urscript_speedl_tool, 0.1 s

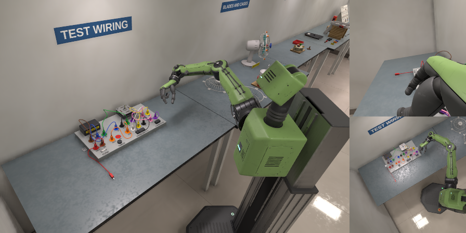R 32 755 1128, 18 68 -71, -89 -19 -41, 14, tips 15 26 125, 15 68 125, 7 43 74, -10 40 66. Base. Camera 957, 5 61 79, 100 -9 0

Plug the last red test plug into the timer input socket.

speedl(in_tool([0.000, 0.000, 0.000, 0.00, 0.00, 0.00]), a=5)
rq_move(217)
set_thumb([0.000, 0.000, 0.000])
set_index([0.000, 0.000, 0.000])
set_middle([0.000, 0.000, 0.000])
set_ring([0.000, 0.000, 0.000])
set_base([0.029, 0.000, 0.11])
